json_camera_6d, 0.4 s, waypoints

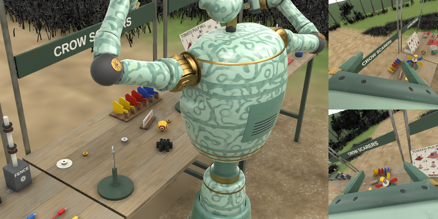R 347 -490 2198, -90 13 41, 37 -27 89, 110. L -163 -401 1638, -16 -20 97, 91 35 22, 110. Base. Camera 1221, 0 -86 -51
{"right": {"position": [0.347, -0.490, 2.198], "rotation": [-0.227, -0.954, -0.197, 0.366, -0.271, 0.890], "gripper": 0.110}, "left": {"position": [-0.163, -0.401, 1.638], "rotation": [0.385, -0.914, -0.125, 0.909, 0.352, 0.225], "gripper": 0.110}, "base": [0.000, 0.000, 0.000]}

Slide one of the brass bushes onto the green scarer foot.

{"right": {"position": [0.347, -0.491, 2.198], "rotation": [-0.227, -0.954, -0.197, 0.366, -0.271, 0.890], "gripper": 0.110}, "left": {"position": [-0.163, -0.401, 1.637], "rotation": [0.386, -0.914, -0.125, 0.908, 0.353, 0.225], "gripper": 0.110}, "base": [0.001, 0.000, 0.041]}
